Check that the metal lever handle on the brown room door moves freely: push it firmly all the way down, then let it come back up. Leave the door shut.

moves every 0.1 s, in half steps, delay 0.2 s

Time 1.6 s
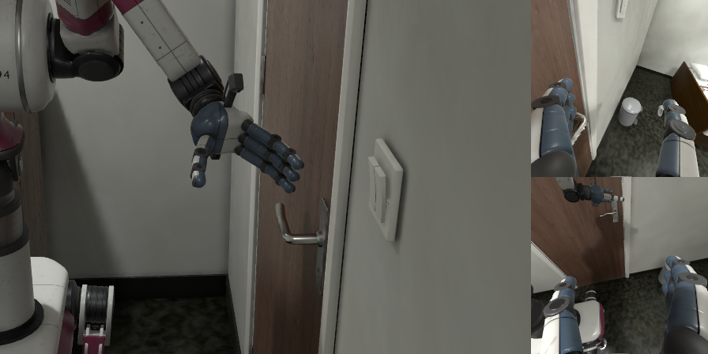C524 R354614526589545497497500400126t500425645i523574647m500574647r477574647e236579572 L498626523542533416415484451126t500576645i523426647m500426647r477426647e426542574

L501502491512464534500e467476535
L505498496513464532500e486474540
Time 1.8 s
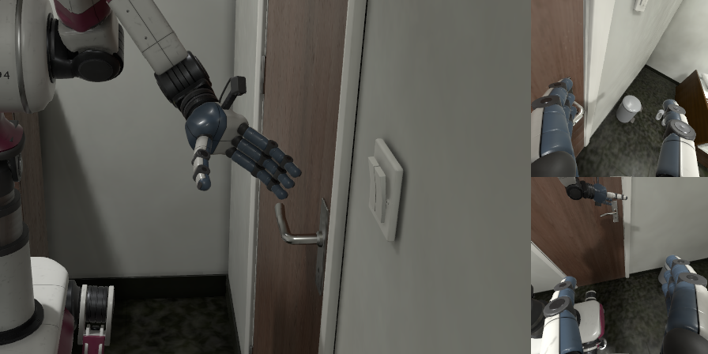C524 R354614526589545497497500400126t500425645i523574647m500574647r477574647e236580572 L498627522549542424426474438126t500576645i523426647m500426647r477426647e421540578

L506500500514464529500
L507500501514466529500e516476541
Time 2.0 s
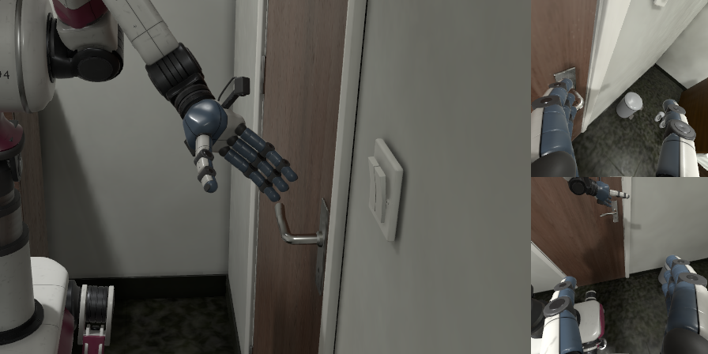C524 R354614526590544497497500400126t500425645i523574647m500574647r477574647e236579572 L499627521553551432438469428126t500576645i523426647m500426647r477426647e420537582

L508498503516466528500
L509498507518466527500
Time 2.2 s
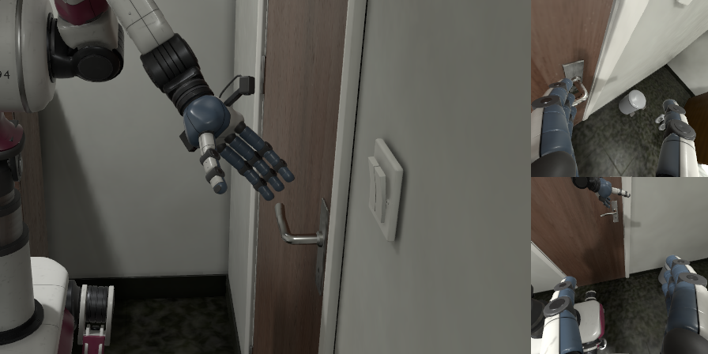C524 R354614526590544497497500400126t500425645i523574647m500574647r477574647e236580572 L499627522555560442451467419126t500576645i523426647m500426647r477426647e421535585

L510498509519464527500
L513498510520462529500e507506486
